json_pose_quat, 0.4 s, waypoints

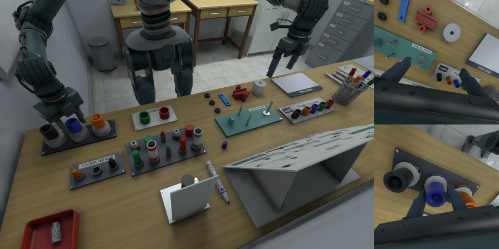R 262 -467 65, -1 0 -100, -43 90 1, 48. L 480 270 178, 0 0 -100, 0 100 0, 110. Base. Camera 785 -370 531, -53 38 -75, 54 84 4
{"right": {"position": [0.262, -0.467, 0.065], "rotation": [0.004, 0.220, -0.976, -0.002], "gripper": 0.048}, "left": {"position": [0.480, 0.270, 0.178], "rotation": [0.000, 0.000, 1.000, 0.000], "gripper": 0.110}, "base": [0.000, 0.000, 0.000]}

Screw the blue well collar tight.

{"right": {"position": [0.262, -0.468, 0.065], "rotation": [0.001, 0.621, -0.784, -0.002]}}
